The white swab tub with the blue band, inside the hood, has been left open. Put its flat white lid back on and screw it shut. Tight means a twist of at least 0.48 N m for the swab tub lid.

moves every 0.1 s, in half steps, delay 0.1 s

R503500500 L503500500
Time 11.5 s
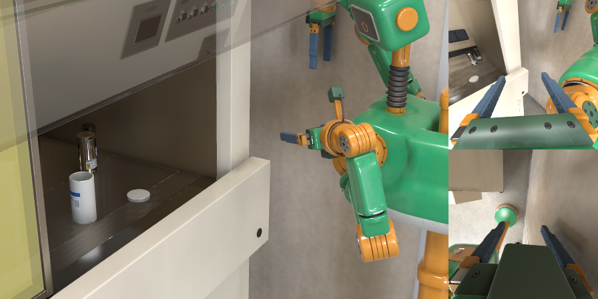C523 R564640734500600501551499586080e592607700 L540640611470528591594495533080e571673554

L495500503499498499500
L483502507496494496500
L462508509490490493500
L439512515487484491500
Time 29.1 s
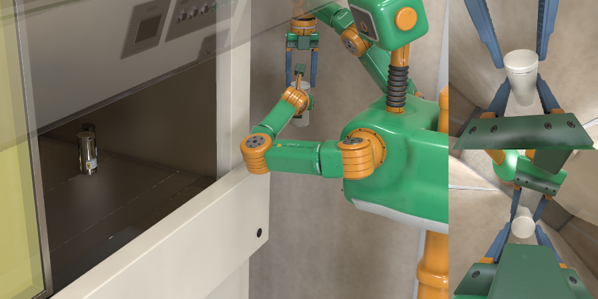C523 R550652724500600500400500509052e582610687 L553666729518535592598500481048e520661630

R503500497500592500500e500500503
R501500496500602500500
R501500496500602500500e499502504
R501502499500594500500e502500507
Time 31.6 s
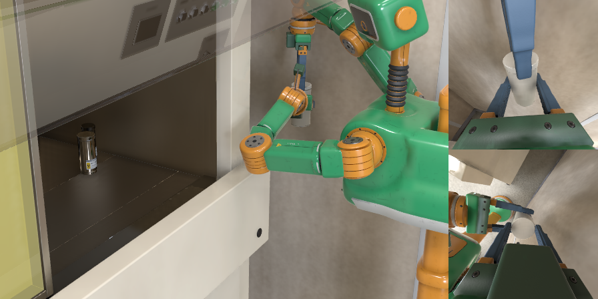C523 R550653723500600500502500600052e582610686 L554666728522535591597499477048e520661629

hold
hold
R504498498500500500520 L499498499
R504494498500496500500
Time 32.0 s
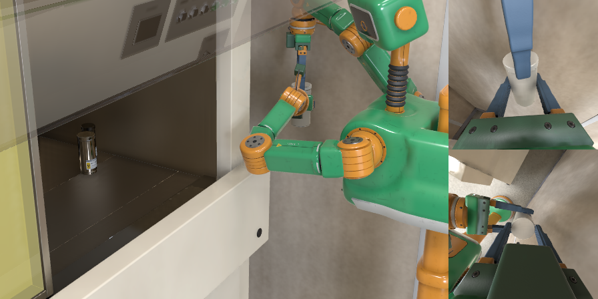C523 R550653723500600500502500600052e581610687 L554666728520534592598499479048e520661630

R504486498
R504476498 L503500494500502500500
R506468500 L501498484500504500500
R506464500 L498496472501504501500
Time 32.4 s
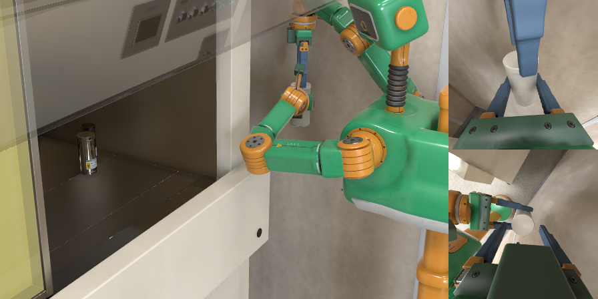C523 R551648724500600500501500600072e582610690 L553666727520535592598499479048e519661629

R506476500e507502531 L494494449501506501500
Re507500519 L490490424500506500500
R501498496 L485486403500508500500
L481486389499510501500
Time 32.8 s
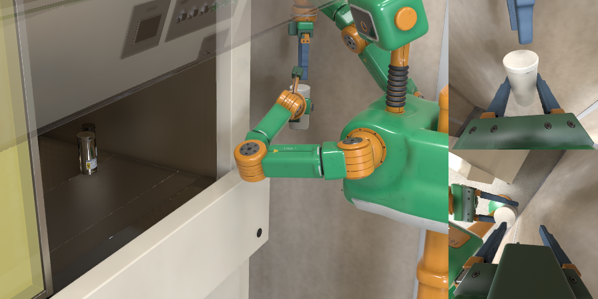C523 R551645724500600499501501600072e584610693 L551664716522534591597499476048e516662620

L478488384499508501500
R503500497501500499508 L474488385500508500500
L470490390
R503502500 L463492392
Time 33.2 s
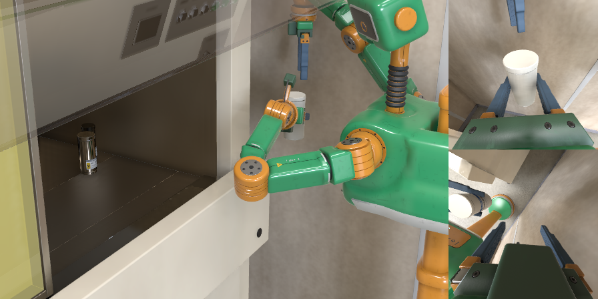C523 R551644724501600500501500600080e583610694 L544661688527533590596500471048e517660588

L457492395499498501500
L453494396499496501500
L450496399499492499500
L445496405500486500500
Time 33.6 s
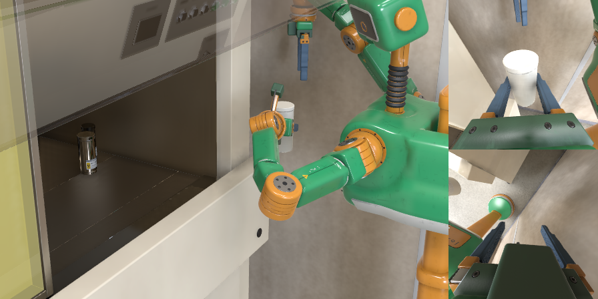C523 R551645724501600500501500600080e583610694 L533660666523534591597499476048e532655564

L437496411499480501500e587442444
L426496415501476501500e573458466
L415498424501472501500
L403500429499466501500
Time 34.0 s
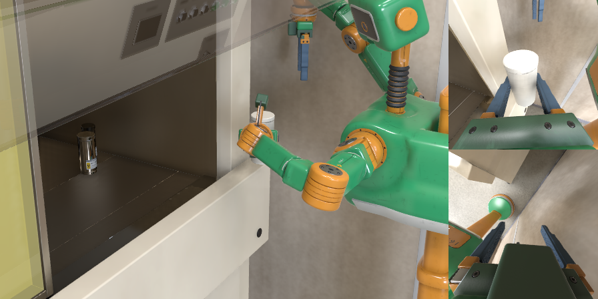C523 R551645724501600500501500600080e583610694 L520660649510533594599499489048e546646556

L395502438499462501500
L389504444499460501500
L385506451499458501500
L382508459500456500500
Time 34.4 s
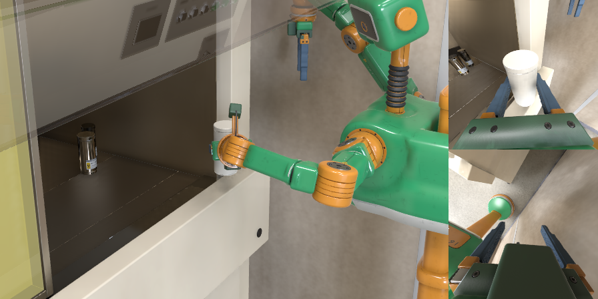C523 R551645724501600500501500600080e583610694 L494661635482534592598499520048e550644555

L380510463500456500500
L378512463499454501500
L375514466499452501500
L378516469499452501500
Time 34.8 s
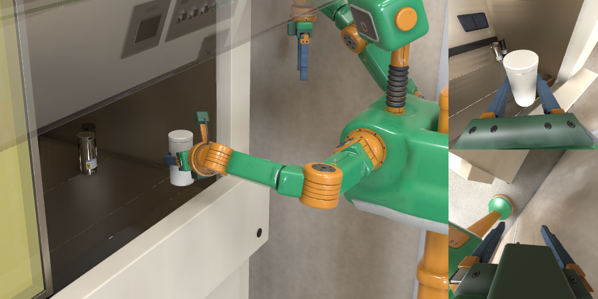C523 R551645724501600500501500600080e584610694 L471664628458535584589499545048e545646556

L375520469499450501500
L375522469500448503500
L374522467501448501500e442556550
L378524469501450501500e443542561
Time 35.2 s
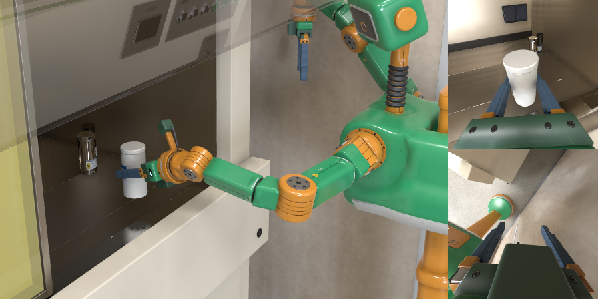C523 R551645724501600500501500600080e584610694 L445668622433535565569499572048e534655563

L388526472499452501500
L407526476499458501500
L430524483499468501500
L453522487500478500500
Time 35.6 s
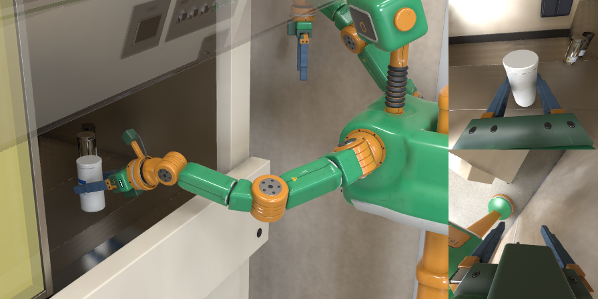C523 R551645724501600500501500600080e584610694 L422674617416535542545499589048e523662576

L477516493500488500500
L494510497
hold
hold
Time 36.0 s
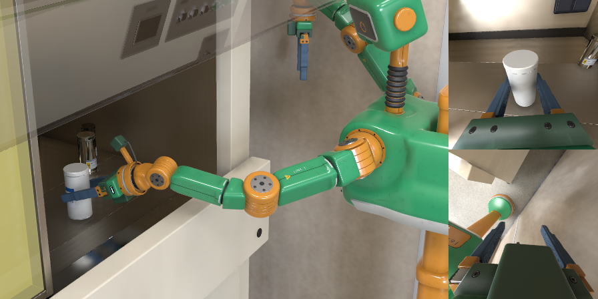C523 R551645724501600500501500600080e584610694 L417677615413535536538500592048e519663583

hold
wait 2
R504502501 L506498503
R506502503 L507496504
hold
